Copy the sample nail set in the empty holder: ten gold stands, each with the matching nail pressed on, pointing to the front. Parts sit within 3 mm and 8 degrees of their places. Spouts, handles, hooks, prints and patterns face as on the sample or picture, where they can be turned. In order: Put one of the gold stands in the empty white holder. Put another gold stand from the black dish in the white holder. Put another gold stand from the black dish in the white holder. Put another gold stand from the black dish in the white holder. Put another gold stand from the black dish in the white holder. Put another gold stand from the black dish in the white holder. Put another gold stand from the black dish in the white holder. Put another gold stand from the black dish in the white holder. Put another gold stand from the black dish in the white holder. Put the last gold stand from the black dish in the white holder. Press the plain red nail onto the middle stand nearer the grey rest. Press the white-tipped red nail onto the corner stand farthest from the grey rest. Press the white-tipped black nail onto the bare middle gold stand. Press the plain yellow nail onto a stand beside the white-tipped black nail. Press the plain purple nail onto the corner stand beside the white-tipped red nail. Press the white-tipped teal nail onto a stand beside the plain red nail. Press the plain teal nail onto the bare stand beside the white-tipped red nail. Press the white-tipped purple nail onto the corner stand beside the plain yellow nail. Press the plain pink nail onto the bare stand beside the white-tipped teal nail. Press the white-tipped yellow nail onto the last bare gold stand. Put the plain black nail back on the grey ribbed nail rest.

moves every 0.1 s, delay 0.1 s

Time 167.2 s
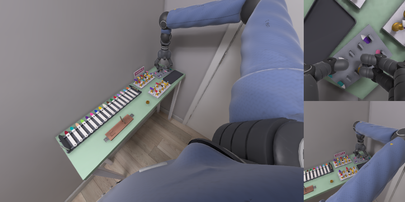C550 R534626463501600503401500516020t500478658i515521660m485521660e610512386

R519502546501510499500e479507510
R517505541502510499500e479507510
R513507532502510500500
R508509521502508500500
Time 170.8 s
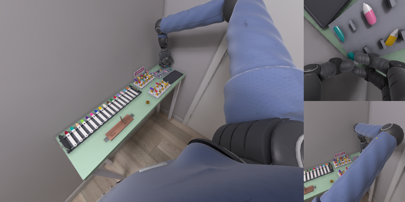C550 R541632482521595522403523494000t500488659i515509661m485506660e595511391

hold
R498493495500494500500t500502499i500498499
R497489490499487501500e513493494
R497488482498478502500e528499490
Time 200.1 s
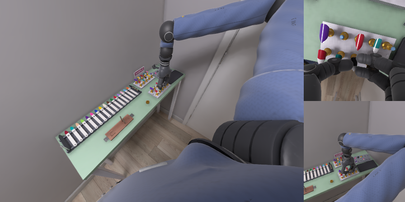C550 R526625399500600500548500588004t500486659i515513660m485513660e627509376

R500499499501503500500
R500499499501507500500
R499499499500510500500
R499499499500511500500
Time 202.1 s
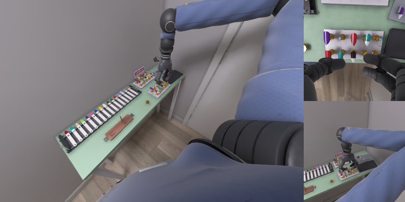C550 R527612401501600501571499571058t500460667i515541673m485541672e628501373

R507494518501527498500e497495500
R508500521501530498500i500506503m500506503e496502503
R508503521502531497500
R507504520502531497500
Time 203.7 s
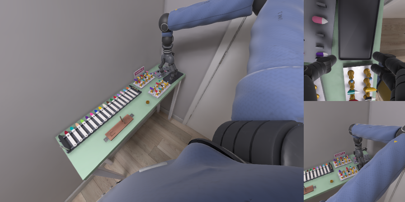C550 R538623430510599491571486431080t500448677i515550678m485550678e615503381

R500505499
R500511500
R500513500
R500511499
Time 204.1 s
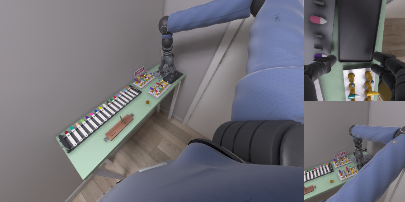C550 R538628431510599491572486432080t500448677i515550678m485550678e615506382

R500507498
R499504498
R499501499
hold
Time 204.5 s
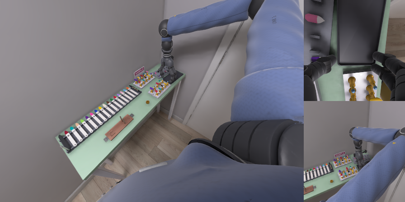C550 R538631431510599491572486432080t500448677i515550678m485550678e615507382

hold
R502498496
R504498493
R506499492
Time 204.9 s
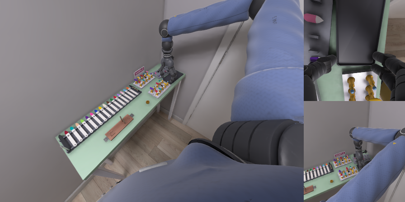C550 R539631429510599491572486432080t500448677i515550678m485550678e616507381

R506499492
R505498492
R505498492
R505499492e506500497
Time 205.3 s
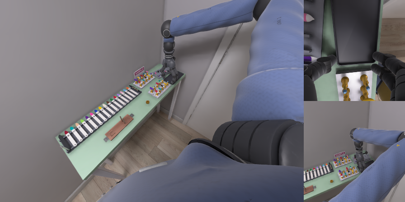C550 R542631426510599491572486432080t500448677i515550678m485550678e620508380

R505499492
R505498492
R506498492
R506498492
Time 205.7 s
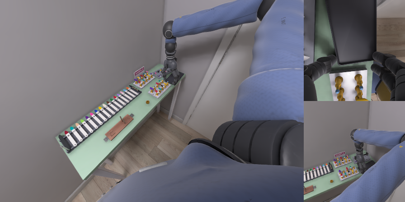C550 R545631423510599491572486432080t500448677i515550678m485550678e623508378

R505499492
R505499492
R505498493
R501496496
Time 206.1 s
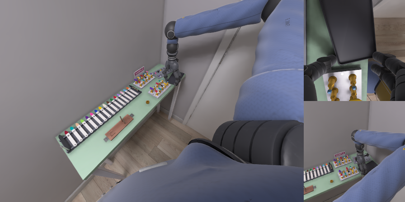C550 R547631421510599491572487432080t500448677i515550678m485550678e626509376

R496493501
R492484507
R491477511
R494483507
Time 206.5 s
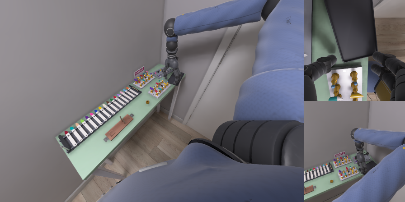C550 R544625424510599491572486432080t500448677i515550678m485550678e623506377

R498493501
hold
hold
R502504492e503502499
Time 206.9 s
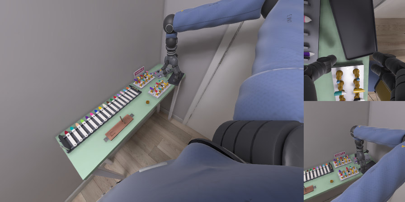C550 R544624424510599491572486432080t500448677i515550678m485550678e623505377

R504510485e508505497
R504512487
R502512492
R501509496
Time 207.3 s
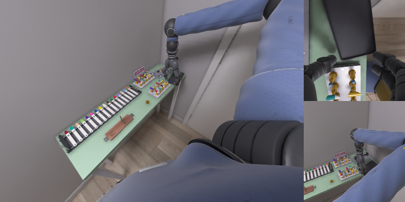C550 R546629420510599491572486432080t500448677i515550678m485550678e625507377

R500504498
R502501495
R505499492
R506498491
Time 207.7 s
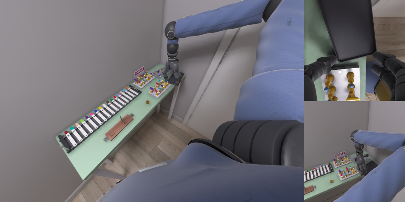C550 R547631418510599491572486432080t500448677i515550678m485550678e627509376

R506498491
R506499491
R505498492
R501496497
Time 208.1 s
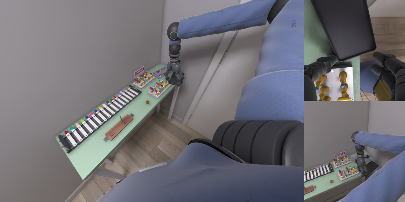C550 R550630415510599491572486432080t500448677i515550678m485550678e631510374

R496492502
R491486509
R489481513e487489505
R492486508
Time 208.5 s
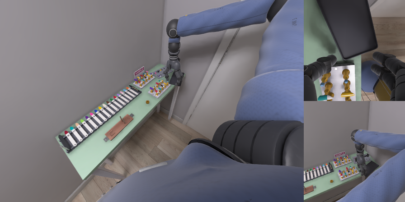C550 R546625419510599491572486432080t500448677i515550678m485550678e627507375

hold
hold
hold
R496492502500501500500
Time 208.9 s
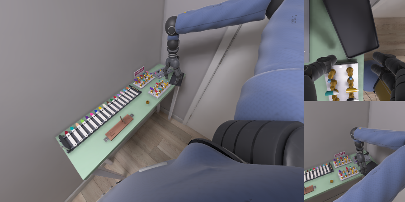C550 R546625419510599491572486432080t500448677i515550678m485550678e626506375

R491485507499503500500
R483482516499504499500
R476485524499505499500e466488514
R470490531499505499500e452479516
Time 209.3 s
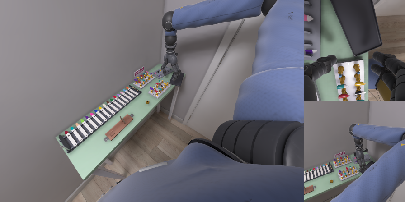C550 R539619427510599488568485428080t500448677i515550678m485550678e617502379

R470494533500505499500e450484516
R475500526500504499500
R485509515
R494511506501501500500
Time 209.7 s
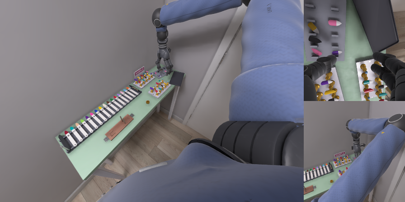C550 R529620438511598486563482425080t500448677i515550678m485550678e601498385

R499509501
R500507498
R499504498
R499501499
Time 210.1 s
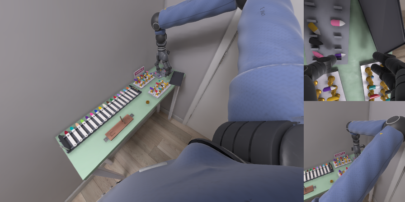C550 R529624439511599487563483424080t500448677i515550678m485550678e600500386

hold
hold
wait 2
R500502498
R500507498
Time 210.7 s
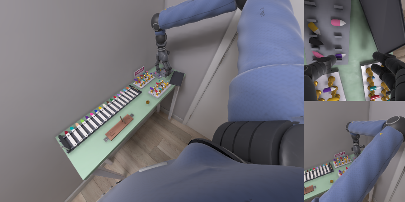C550 R529624439511599487563483424080t500448677i515550678m485550678e600500386

R499508499
R499507499
R499505499
R500502498
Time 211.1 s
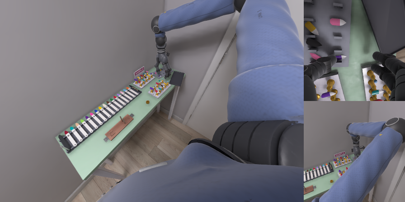C550 R529628439511599487563483424080t500448677i515550678m485550678e600502387

hold
hold
R499498499
hold
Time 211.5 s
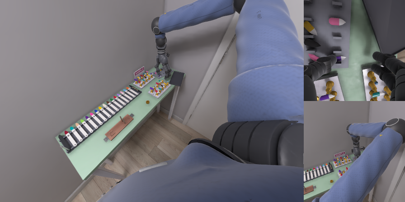C550 R529629439511599487563483424080t500448677i515550678m485550678e600503387

hold
R500499499
hold
R499500499
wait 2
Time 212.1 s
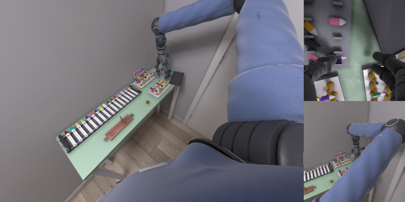C550 R529629439511599487563483424080t500448677i515550678m485550678e600503387

R500499498
R500500498
hold
R500498499
hold
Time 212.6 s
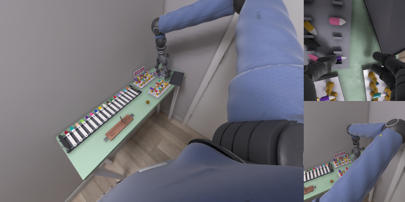C550 R529629439511599487563483424080t500448677i515550678m485550678e600503387

hold
hold
hold
hold
R502498496
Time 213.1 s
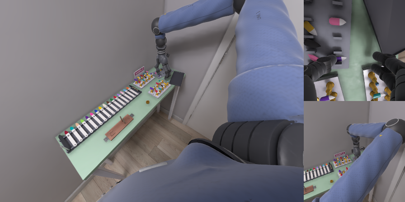C550 R529629439511599487563483424080t500448677i515550678m485550678e600503387

R504498493499500500500
R505498492
R504499493
R504499493
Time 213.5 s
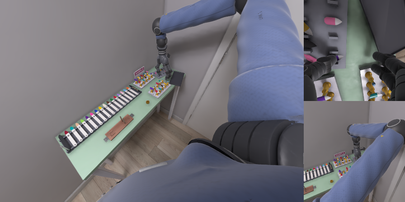C550 R531629436511598486563483424080t500448677i515550678m485550678e603503386

R504499493
hold
hold
hold
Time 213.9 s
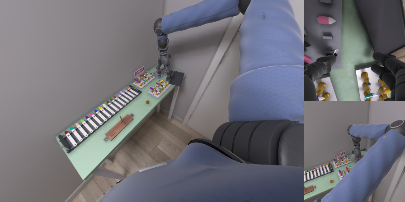C550 R532629435511598486563483424080t500448677i515550678m485550678e604503385

hold
R502499496
R505499493
R506499492t500501500
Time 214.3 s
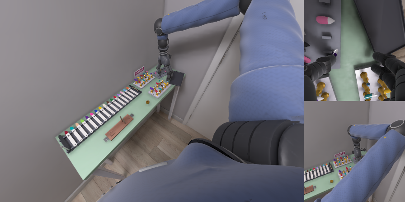C550 R534629433511599487563483424081t500447677i515550678m485550678e606503385

R505498492
R504498492t500502500
R504499493t500501500
R504500493
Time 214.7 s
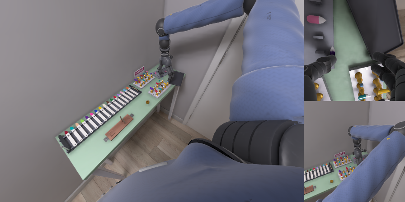C550 R535629431511599487563483424080t500448677i515550678m485550678e609504384

R504501492
R505501492t500501500
R505502493
R502501497t500503500
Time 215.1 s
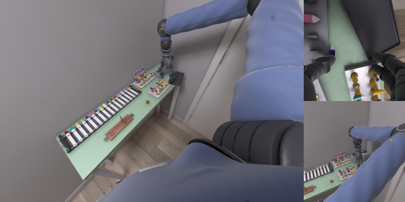C550 R537630428511599487563483424080t500447677i515550678m485550678e612505383

R498497501t500501500
R497493501
R497488500
R498482500e495491499
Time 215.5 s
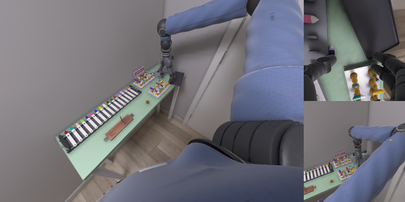C550 R537628429511598486563482424080t500448677i515550678m485550678e611504382

R498479501
R498484500
R499493500
hold
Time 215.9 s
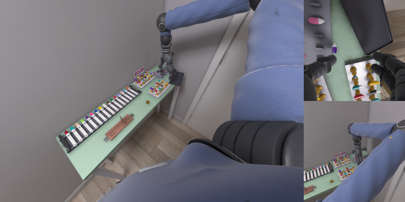C550 R536622430511598486563482424080t500448677i515550678m485550678e611500382

hold
R500498498
hold
hold
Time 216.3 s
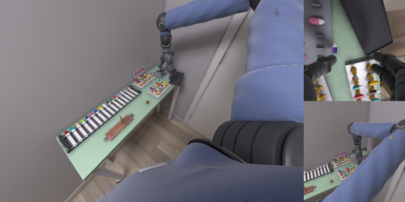C550 R536622430511598486563482424080t500448677i515550678m485550678e611500381

hold
hold
R499498499t500501500i500499500m500499500
R499494503503501502500t500509493i500491492m500491492
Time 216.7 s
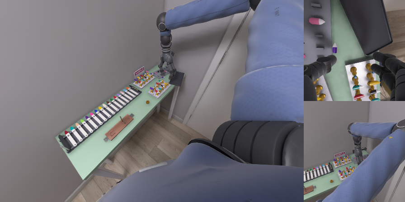C550 R536622430511598486563482424079t500448677i515550678m485550678e610500381

R498491509505501504500t500512488i500488488m500488488
R498498517508502506500t500512486i500487484m500486484
R497508523511502508500t500512488i500488489m500488489
R497516524513502510500i500489494m500489494
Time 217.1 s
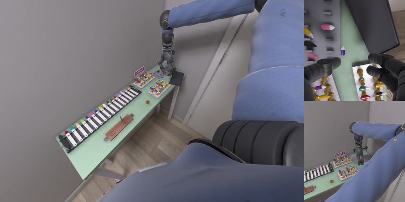C550 R535622438502600497562496422048t500463662i515534663m485534662e618503379

R498519521513502510500i500490497m500490498e534535493
R499517512511502508500t500502499m500494499e529534494
R500514505508502506500t500503499i500495499m500495499
R499506501t500505500i500497500m500497500
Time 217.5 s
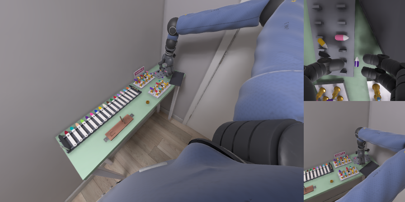C550 R534631445490599513559516421032t500470658i515524660m485524660e629514376

Rt500503500i500501500m500499500
Rt500505499i500499499m500498499
Rt500499500i500499500m500499500
R500499498t500502499i500496499m500497499
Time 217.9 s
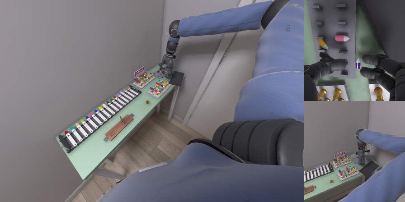C550 R534631445490599513559517421027t500474658i515524659m485523660e630515376

Rt500502501i500499501m500500501
Rt500503500i500499500m500499500
R500499499i500501501m500501501
Rm500501500
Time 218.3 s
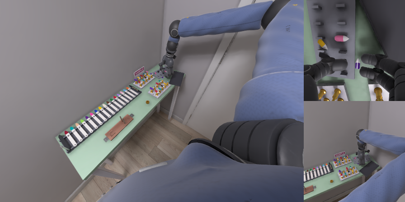C550 R534631445490599513559517421024t500476658i515522660m485522660e630515376

hold
hold
R499504498
R499509498e503514502
R500510498e504518502
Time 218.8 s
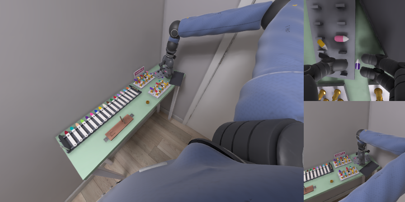C550 R534633445490599513559517421024t500476658i515523660m485523660e630517376

R501509499e503516502
R500506499e500509502
R499503498
hold
